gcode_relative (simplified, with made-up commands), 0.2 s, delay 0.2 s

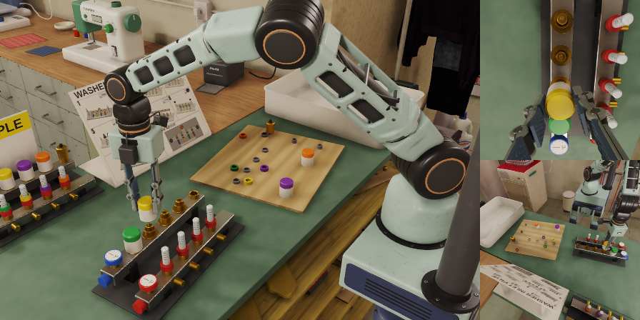R 534 256 159, -1 0 -100, -91 -42 1, 36. Base. Camera -152 758 765, 54 -66 -52, -78 -63 -1

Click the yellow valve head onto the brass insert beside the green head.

G91 G1 X-0.3 Y0.1 Z-10.2 A0.0 B0.0 C0.0 S0.0
